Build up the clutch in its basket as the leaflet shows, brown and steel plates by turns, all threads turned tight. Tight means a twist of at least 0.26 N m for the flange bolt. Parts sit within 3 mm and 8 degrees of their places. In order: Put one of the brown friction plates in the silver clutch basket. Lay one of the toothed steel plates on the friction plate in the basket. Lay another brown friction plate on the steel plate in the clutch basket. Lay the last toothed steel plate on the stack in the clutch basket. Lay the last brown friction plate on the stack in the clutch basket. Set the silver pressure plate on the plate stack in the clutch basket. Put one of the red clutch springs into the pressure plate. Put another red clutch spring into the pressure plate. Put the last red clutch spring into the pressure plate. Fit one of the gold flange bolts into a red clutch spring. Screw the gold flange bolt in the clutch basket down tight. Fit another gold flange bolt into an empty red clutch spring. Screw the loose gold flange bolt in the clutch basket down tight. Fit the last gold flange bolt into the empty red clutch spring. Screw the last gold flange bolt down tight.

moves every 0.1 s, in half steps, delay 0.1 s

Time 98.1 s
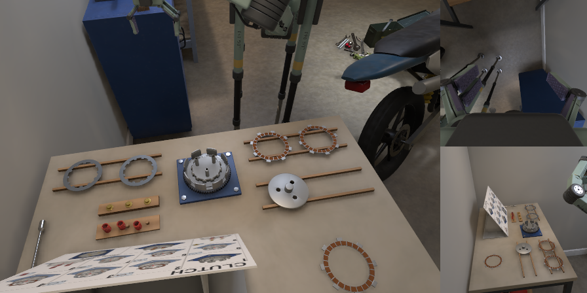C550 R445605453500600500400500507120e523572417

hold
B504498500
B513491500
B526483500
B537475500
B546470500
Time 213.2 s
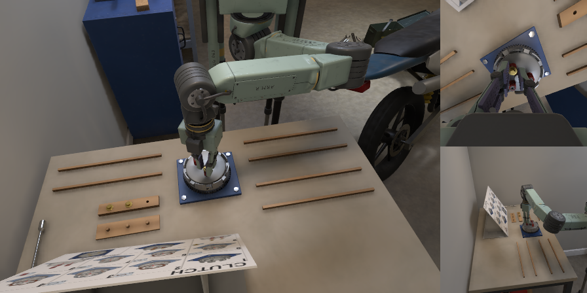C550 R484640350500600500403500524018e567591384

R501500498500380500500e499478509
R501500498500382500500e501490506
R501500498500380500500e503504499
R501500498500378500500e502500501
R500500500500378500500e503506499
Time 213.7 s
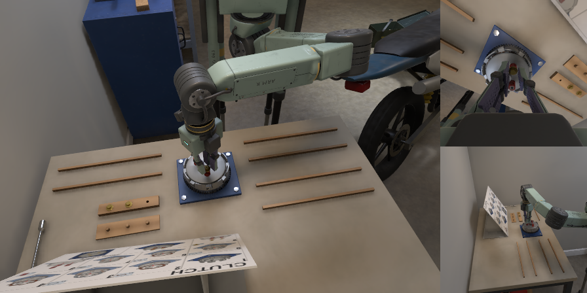C550 R484639349500600500443500417018e567586386

R502500501500380500500e502500501
R502500501500378500500e503504499
R502500501500380500500e502498501
R502500501500380500500e501496503
R502500501498378499500e501496503
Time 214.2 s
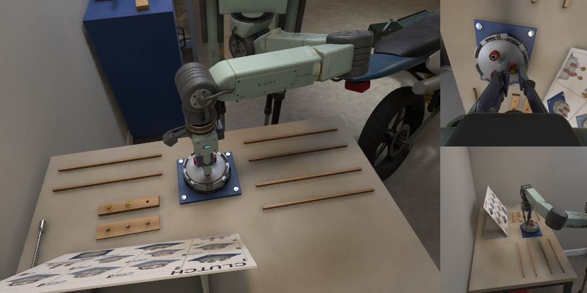C550 R485640350500600500537500407018e567586386

R500500500500380500500e500502500
R500500500500380500500e498500499
R500500500500378500500e500500500
R501500503500378500500e500500500
R501500503500378500500e500500500
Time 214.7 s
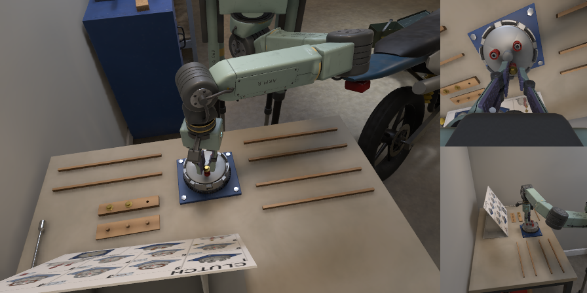C550 R485640350500600500600500492018e567586386

R499500502500378500500e501504498
R499500502500380500500e498502499
R499500502500380500500e498500499
R500500500500376500500
R498500499500386500500e495470511
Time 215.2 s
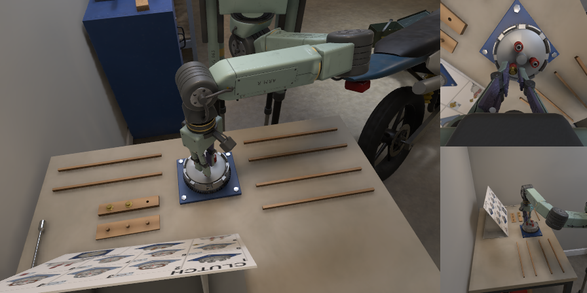C550 R485640350500600500552500585018e568586386

R498500499500430500500
R500502500500474500500
R500502500
hold
R500500500500500500500
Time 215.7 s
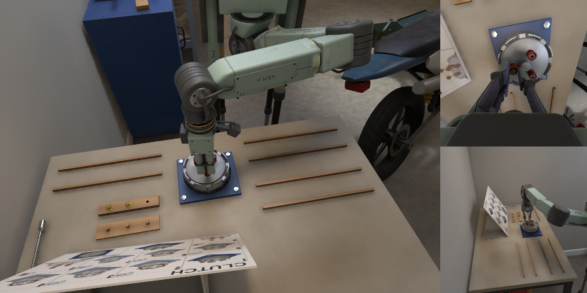C550 R484640350500600500500500600018e567582388

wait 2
R500502500500508500500
R502502501500514500483
R502502501
R502502501500504500500
hold
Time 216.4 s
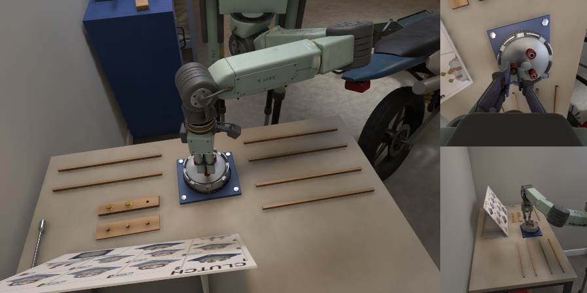C550 R485640350500600500506500600010e567582388

hold
hold
hold
hold
R500500500500508500500
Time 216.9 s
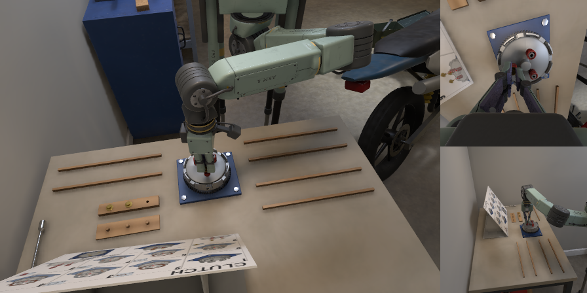C550 R485640350500600500507500600007e567583388

R502500501500548500500
R502500501500590500500
R502500501501610498500
R502500501501618498500e502544482
R503500499500614500500
